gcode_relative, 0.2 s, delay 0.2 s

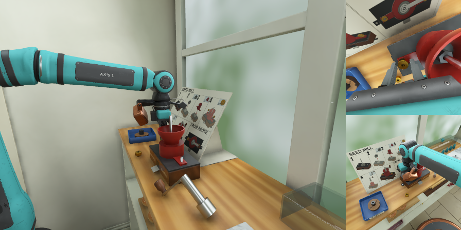R 545 37 86, 0 1 -100, -17 -99 -1, 35. Camera 328 -615 334, 36 91 -22, 93 -38 -3

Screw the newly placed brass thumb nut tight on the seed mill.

G91 G1 X0.0 Y0.0 Z0.0 A0.0 B0.0 C-12.0 S14.9
